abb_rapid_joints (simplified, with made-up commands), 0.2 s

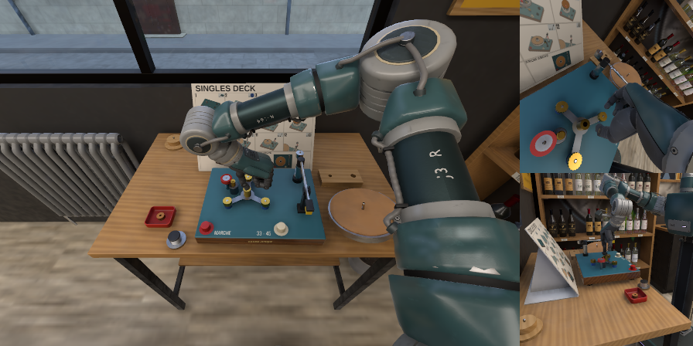R joints 113 22 -118 102 -82 104 -15, 486 -109 928, 0 0 -100, -5 -100 0, 22, tips 15 21 124, 15 73 126, 6 43 74, -10 40 66, -21 39 60. Torso joints 621. Base. Camera 132 -23 1344, 68 -18 -71, -26 -97 0
MoveAbsJ [113.2,22.4,-118.5,102.4,-81.8,103.8,-15.2], v10, fine, tool0;
g_MoveTo 21.5;
Set_thumb [15.5,21.4,124.0];
Set_index [14.9,72.8,125.5];
Set_middle [5.9,43.1,73.7];
Set_ring [-9.8,40.5,66.1];
Set_little [-21.5,38.7,59.7];
Set_torso [620.8];
Set_base [0.0,0.0,0.0];

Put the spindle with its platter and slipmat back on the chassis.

MoveAbsJ [115.0,24.7,-118.4,109.4,-91.6,99.8,-29.0], v150, fine, tool0;
g_MoveTo 21.8;
Set_thumb [15.6,21.2,124.1];
Set_index [14.8,72.6,125.3];
Set_middle [5.7,43.9,73.6];
Set_ring [-9.9,40.7,65.9];
Set_little [-21.1,39.2,59.4];
